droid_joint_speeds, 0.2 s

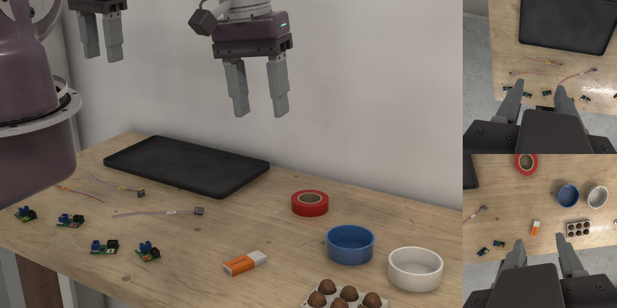R joints -4 29 17 104 -14 30 9, 444 -193 220, 1 -12 -99, 13 -98 12, 49. L joints -2 39 4 97 0 40 1, 496 170 245, 0 0 -100, -3 -100 0, 49. Torso joints 865. Camera -226 -653 493, 73 56 -39, 59 -80 -5

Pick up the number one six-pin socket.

[-0.59, -0.28, 0.42, 0.23, -1.88, -0.20, 0.93, 0.85, -0.22, 0.12, 0.08, -0.02, -0.02, -0.17, -0.24, 0.78, 0.000]
